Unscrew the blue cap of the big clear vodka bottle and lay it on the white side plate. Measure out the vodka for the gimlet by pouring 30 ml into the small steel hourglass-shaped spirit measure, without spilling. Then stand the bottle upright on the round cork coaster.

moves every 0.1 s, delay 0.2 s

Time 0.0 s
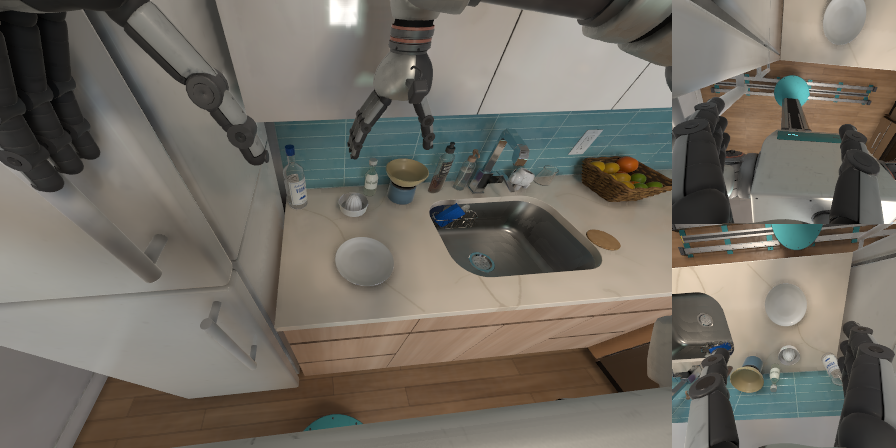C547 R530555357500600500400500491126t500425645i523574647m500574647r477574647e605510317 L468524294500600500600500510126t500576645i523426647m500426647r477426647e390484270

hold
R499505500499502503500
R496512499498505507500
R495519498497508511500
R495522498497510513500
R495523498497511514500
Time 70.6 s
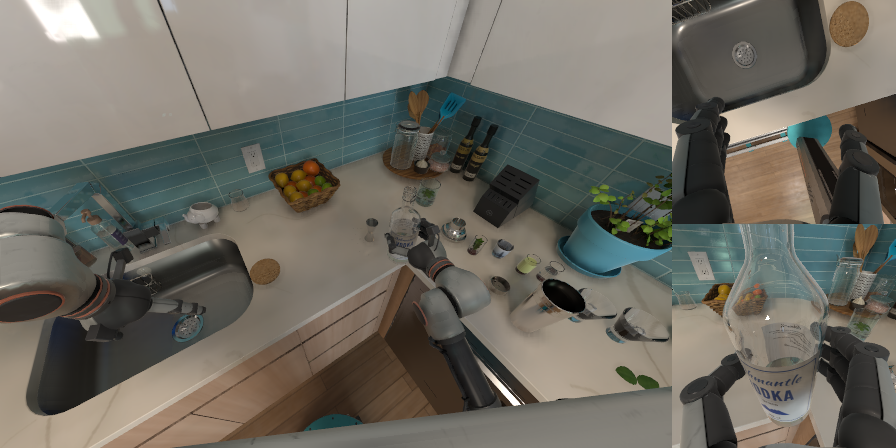C547 R550625360469523592594491533073t500453644i523541646m500543646r477542647e587644231 L413616296497598519598499519126t500576645i523426647m500426647r477426647e346553239

R460501494500490503500
R458501496500491502500
R458500498500491501500
R458501499500491500500
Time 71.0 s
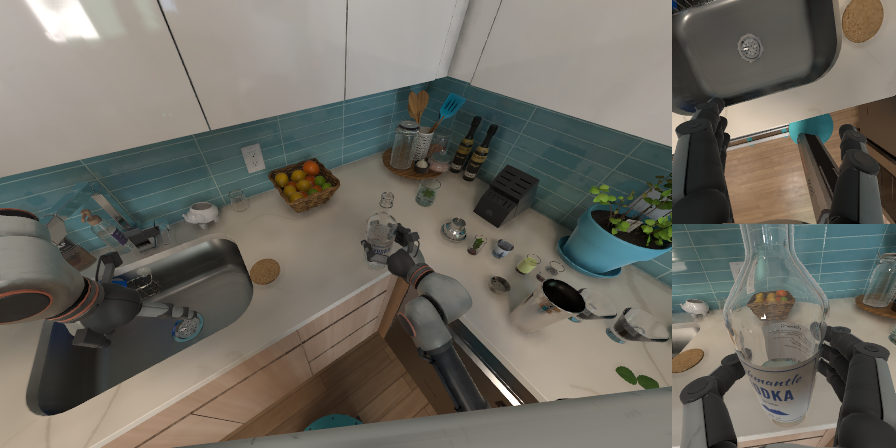C547 R532625355454520587588498547073t500453644i523541646m500543646r477542646e585645231 L411616294497599517598500521126t500576645i523426647m500426647r477426647e346553236

R457501500500491500500e493503520
R457501501500491500500
R458501500499491500500
R458501499499491500500
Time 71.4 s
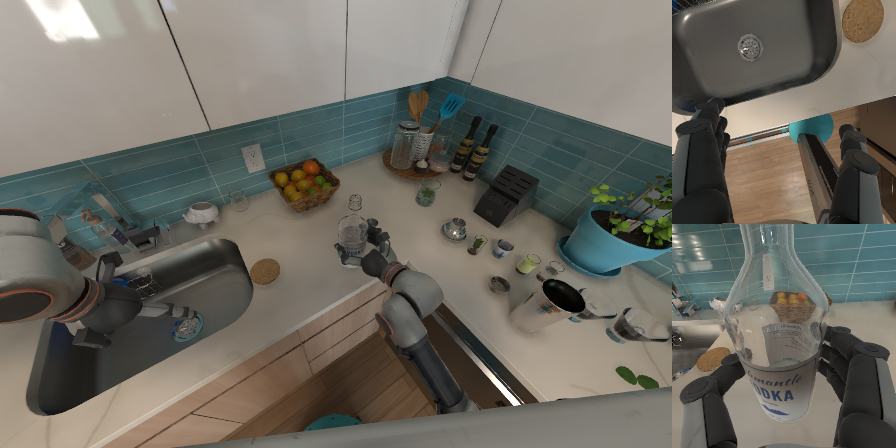C547 R513626355443520580581499558073t500453644i523541646m500543646r477542646e580646238 L411616294497599516598500521126t500576645i523426647m500426647r477426647e346553236

R458501499500491500500
R456501500500491501500
R458501501500492500500
R458502501500492500500e488498523
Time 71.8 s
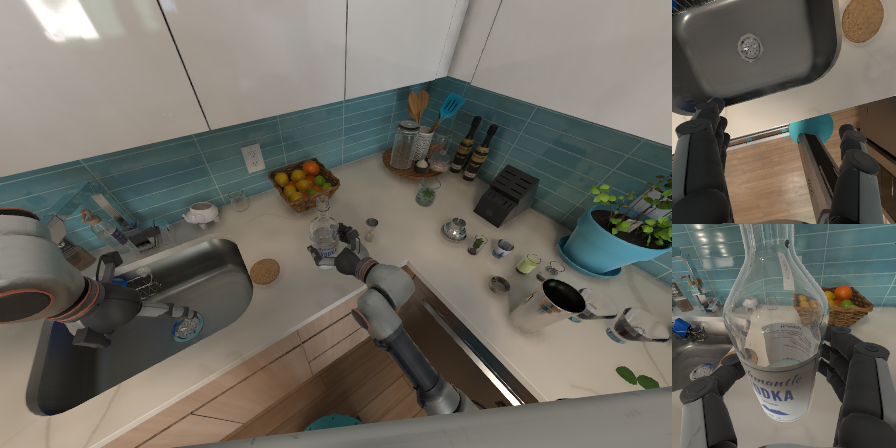C547 R494627355433520571573499569073t500453644i523541646m500543646r477542646e574647246 L411616294497599516598500521126t500576645i523426647m500426647r477426647e346553236

R458502500500491500500
R458501500500491500500
R458500500500491500500
R457501500500491500500
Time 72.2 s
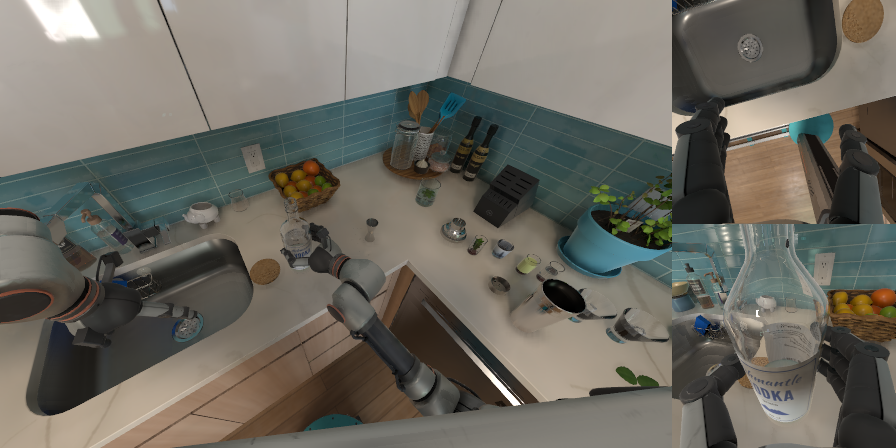C547 R472629355423520561562499578073t500453644i523541646m500543646r477542646e566646258 L411616294497599516598500521126t500576645i523426647m500426647r477426647e346553236

R457501501500492500500
R462501499499493500500
R468500499499493500500
R480499500
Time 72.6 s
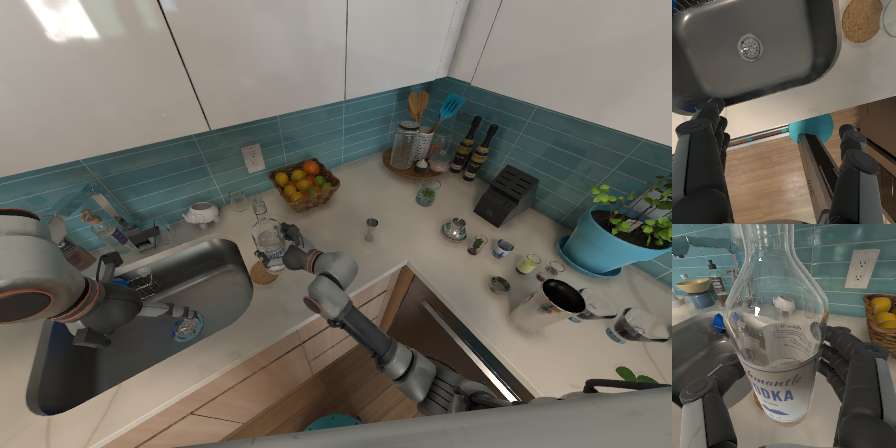C547 R455630355417520552553499585073t500453644i523541646m500543646r477542646e559644266 L411616294497599516598500521126t500576645i523426647m500426647r477426647e346553236

R493498500
hold
R500498501501499501500
R500498501
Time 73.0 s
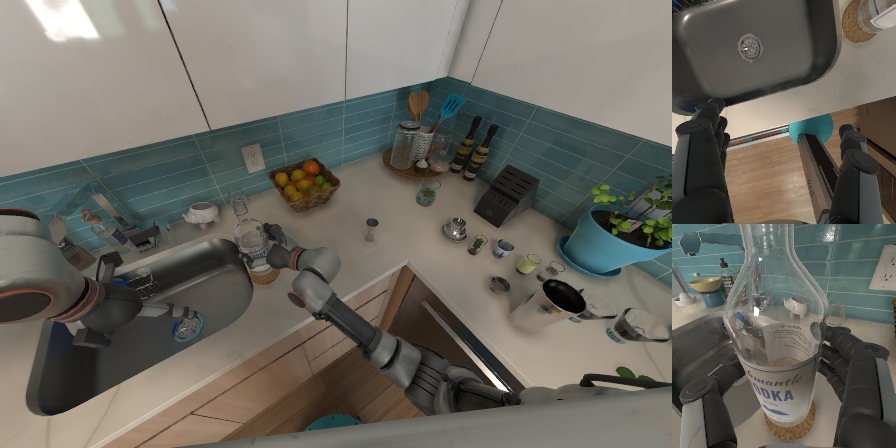C547 R446631355414521547548500588073t500453644i523541646m500543646r477542646e555642271 L411616294497599516598500521126t500576645i523426647m500426647r477426647e346553236

R501498500500500500500
hold
hold
R501504499
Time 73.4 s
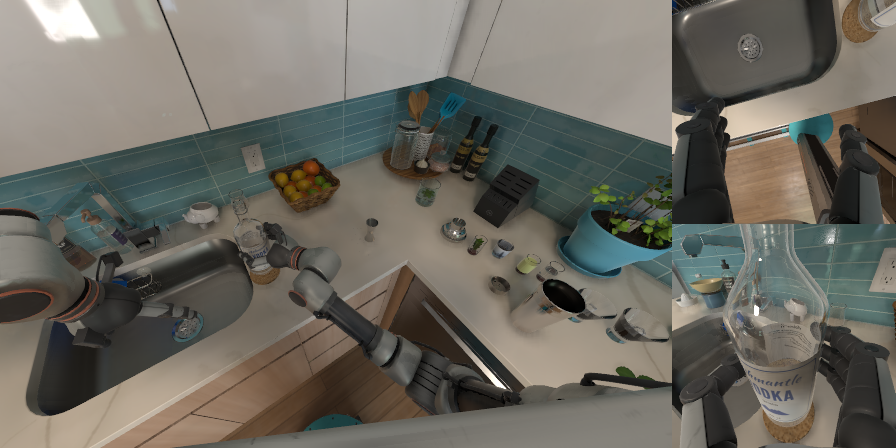C547 R445630355414520546547499588073t500453644i523541646m500543646r477542646e555641272 L411616294497599516598500521126t500576645i523426647m500426647r477426647e346553236

R502512498
R500516497499500501500
R500514497
R500511498
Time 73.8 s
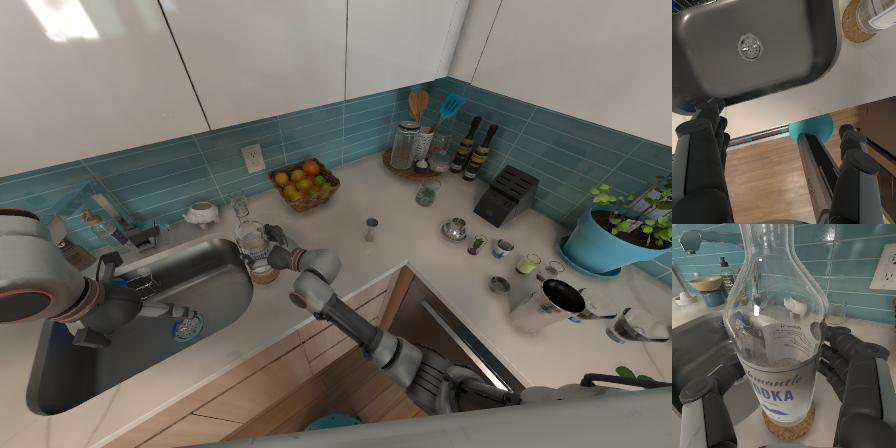C547 R446634355414520546547500588073t500453644i523541646m500543646r477542646e556642270 L411616294497599517598500521126t500576645i523426647m500426647r477426647e346553236

R500509499
R500506499
hold
hold
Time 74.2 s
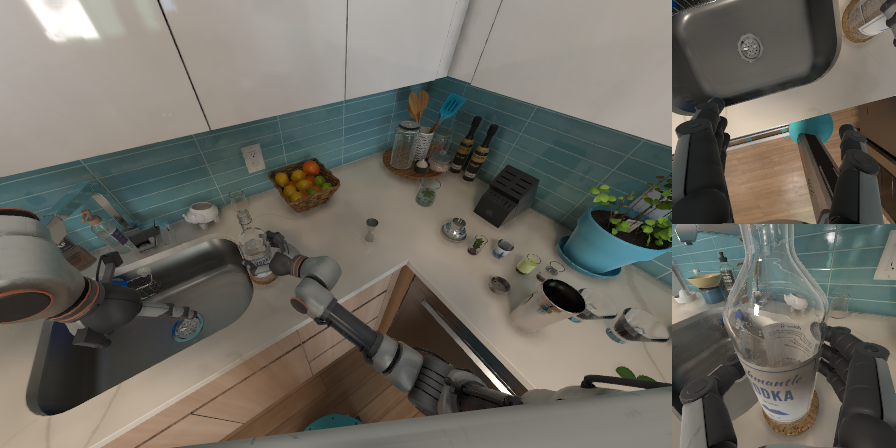C547 R445640354413520546547501588073t500453644i523541646m500543646r477542646e556642269 L411616294497599517598500521126t500576645i523426647m500426647r477426647e346553236

R501501500t500527497i500486499m500485499r500485499
Rt500508500i500496500m500496500r500496500
Rt500499500i500501500m500501500r500501500
Rt500499500i500501500m500501500r500501500
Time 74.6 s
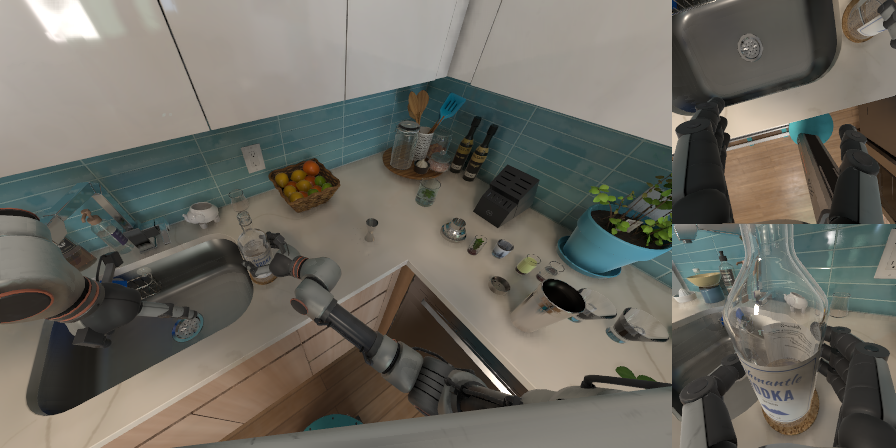C547 R445640354413519546547500588073t500452644i523542647m500543646r477543647e556642270 L411616294497599517598500521126t500576645i523426647m500426647r477426647e346553236

Rt500499500i500502500m500502500r500502500
Rt500499500i500502500m500502500r500502500
Rt500495500i500508500m500506500r500506500
Rt500490500i500513500m500511500r500512500
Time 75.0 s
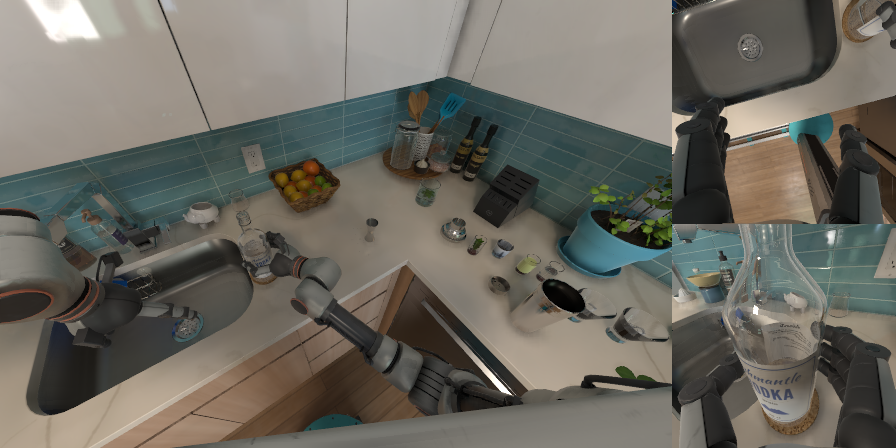C547 R445640354413520546547501588078t500449644i523544647m500545646r477545647e556642269 L411616294497599517598500521126t500576645i523426647m500426647r477426647e346553236

Rt500488500i500512500m500511500r500511500
Rt500494500m500507500
Rt500499500
hold
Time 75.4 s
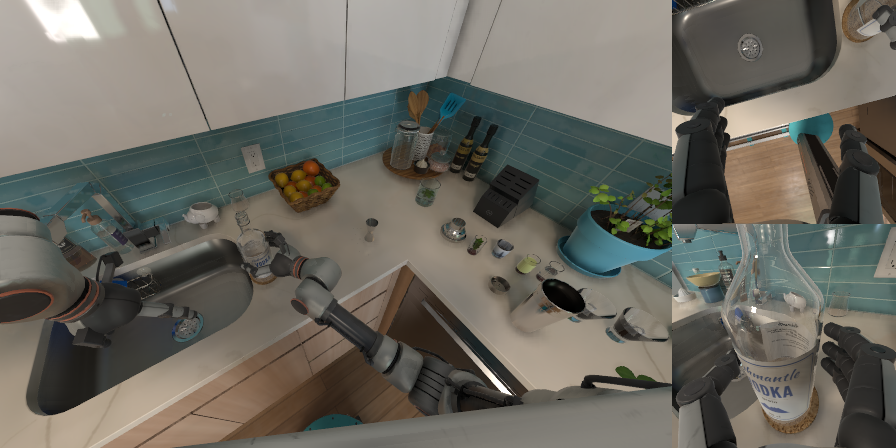C547 R446640354413520546547501588095t500442644i523555647m500554646r477554647e556642269 L411616294497599517598500521126t500576645i523426647m500426647r477426647e346553236

hold
hold
R502499499t500498501i500502500m500502500r500503500
R510496494t500493501i500508500m500508500r500508500e512502498
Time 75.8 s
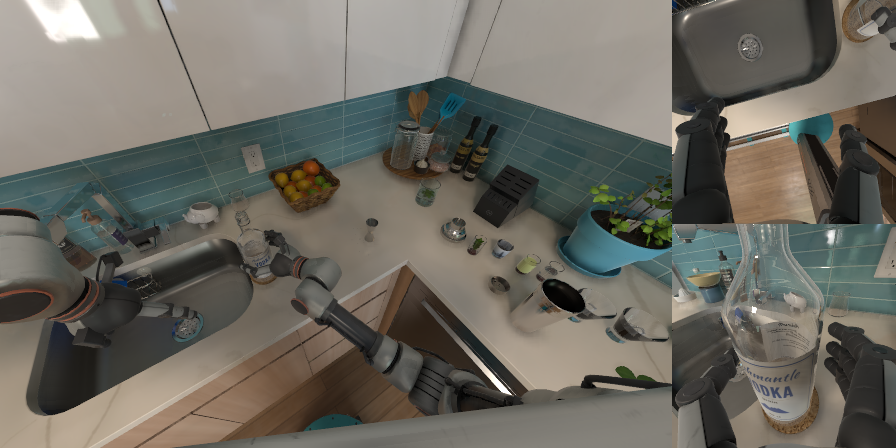C547 R446640354413520546547501588098t500441644i523557647m500557646r477557647e557642270 L411616294497599517598500521126t500576645i523426647m500426647r477426647e346553236

R519492489t500487500i500512500m500513500r500512500
R526490486t500489501i500514499m500514500r500511500
R528488485i500509500r500509500
R528485485t500494500m500504500r500505500
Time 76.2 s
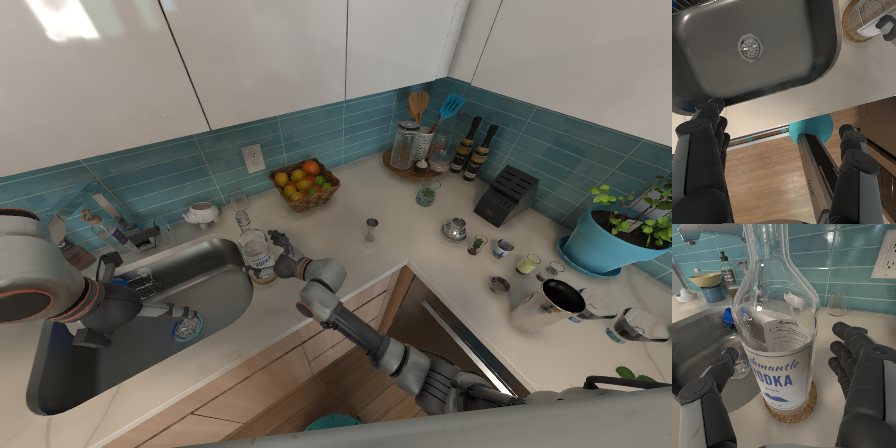C547 R451637351413520546547501588118t500432645i523567647m500567647r477567647e564644266 L411616294497599517598500521126t500576645i523426647m500426647r477426647e346553236

R528483485
R528480485
R528478485
R525479487
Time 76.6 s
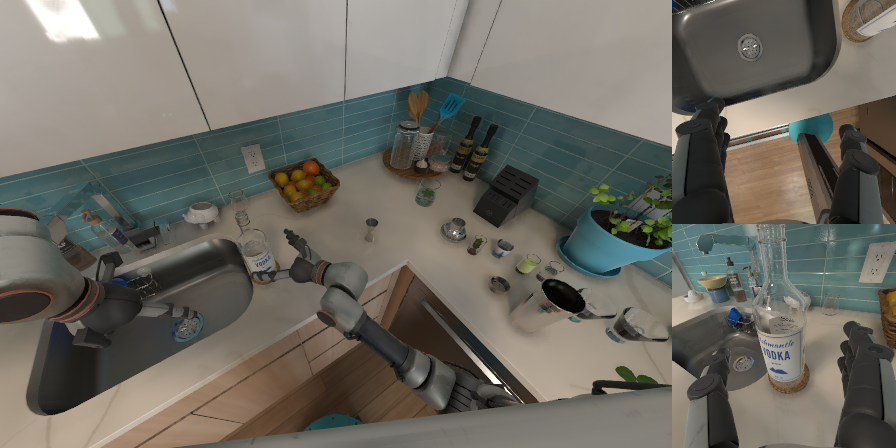C547 R464631344414520546547501588126t500425645i523574647m500574646r477574647e575645261 L411616294497599517598500521126t500576645i523426647m500426647r477426647e346553236

R519483490
R509491495
R502498499
hold
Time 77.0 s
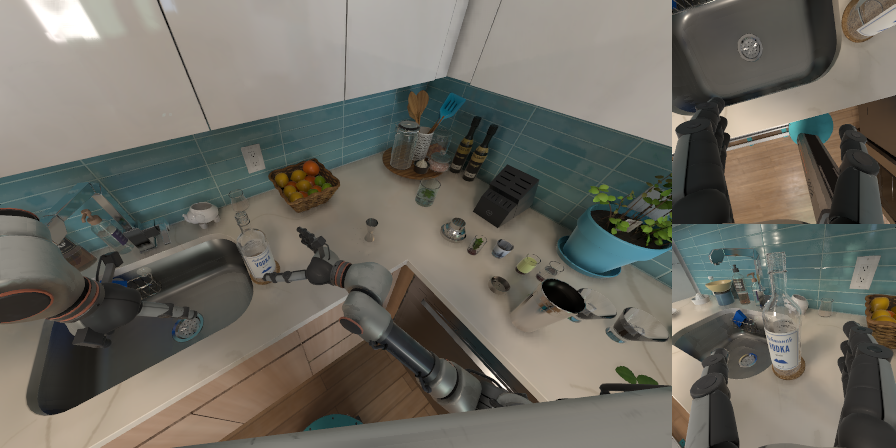C547 R474622339413520546547501588126t500424645i523574647m500574646r477574647e582645259 L411616294497599517598500521126t500576645i523426647m500426647r477426647e345553237

hold
hold
hold
R500500501
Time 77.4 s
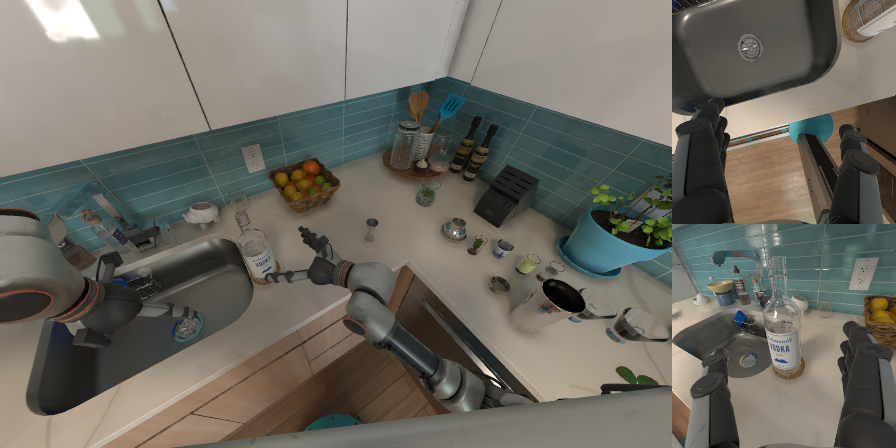C547 R474622339413520546547501588126t500424645i523574647m500574646r477574647e582645259 L411616294497599517598500521126t500576645i523426647m500426647r477426647e346553236

hold
R500501501
hold
R501500500
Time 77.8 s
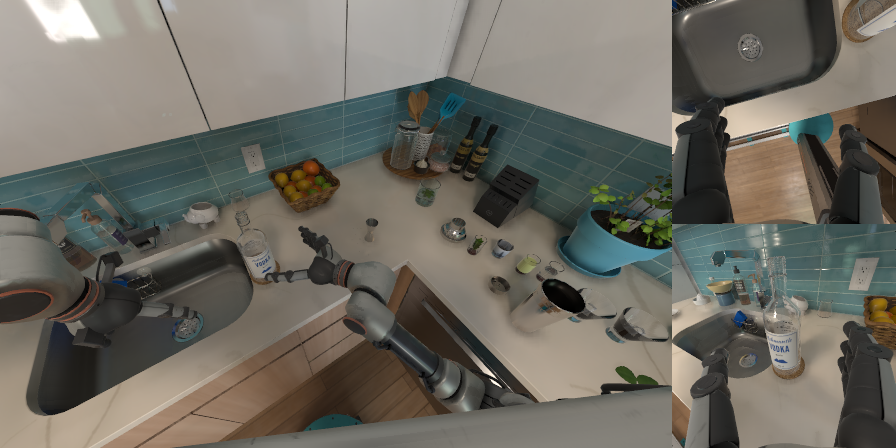C547 R474622339413520546547501588126t500424645i523574647m500574646r477574647e582645260 L411616294497599517598500521126t500576645i523426647m500426647r477426647e346553236

hold
hold
hold
hold
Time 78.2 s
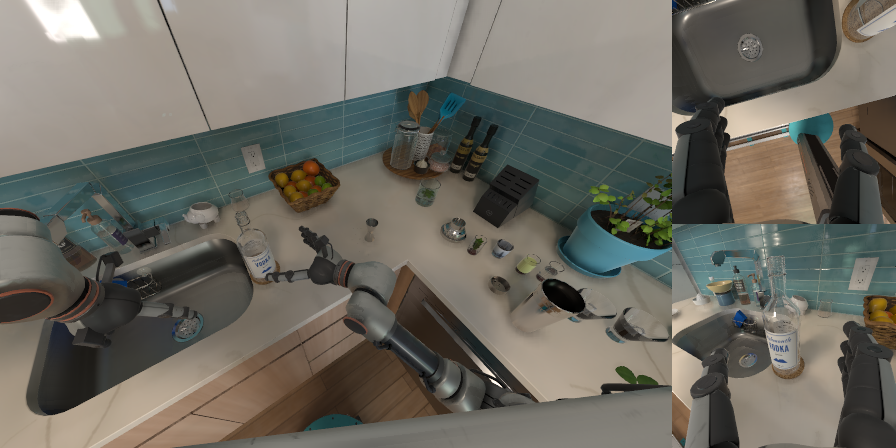C547 R474623339413520546547501588126t500424645i523574647m500574646r477574647e582645260 L411616294497599517598500521126t500576645i523426647m500426647r477426647e346553236

hold
hold
hold
hold
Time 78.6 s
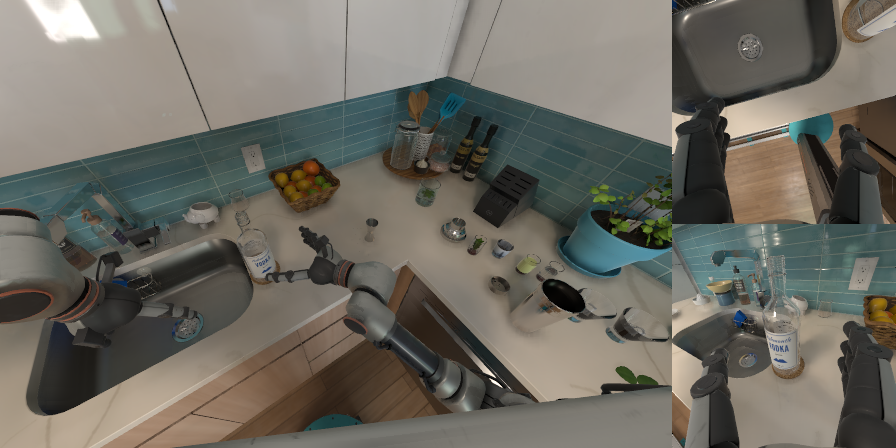C547 R474623339413520546547501588126t500424645i523574647m500574646r477574647e582645260 L411616294497599517598500521126t500576645i523426647m500426647r477426647e346553236

hold
hold
hold
hold
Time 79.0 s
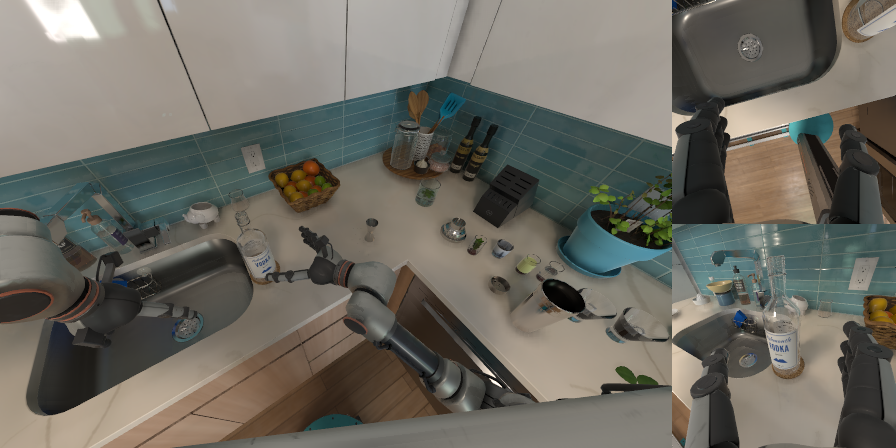C547 R474623339413520546547501588126t500424645i523574647m500574646r477574647e582645260 L411616294497599517598500521126t500576645i523426647m500426647r477426647e346553236

hold
hold
hold
hold
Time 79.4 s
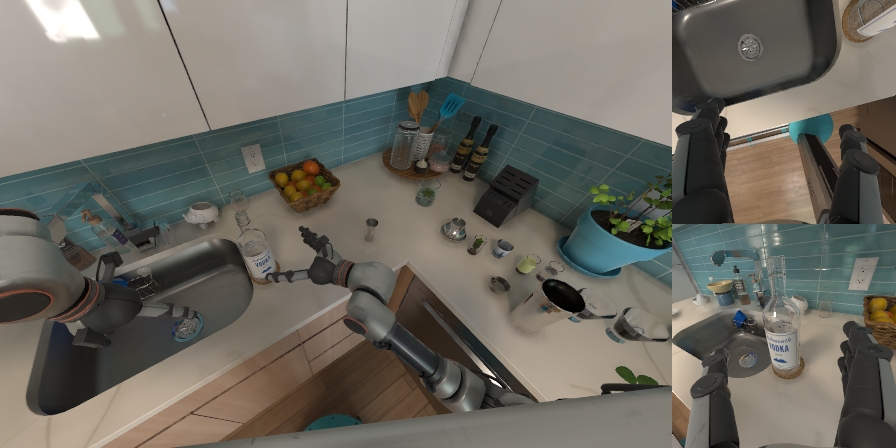C547 R474623339413520546547501588126t500424645i523574647m500574646r477574647e582645260 L411616294497599517598500521126t500576645i523426647m500426647r477426647e346553236

done
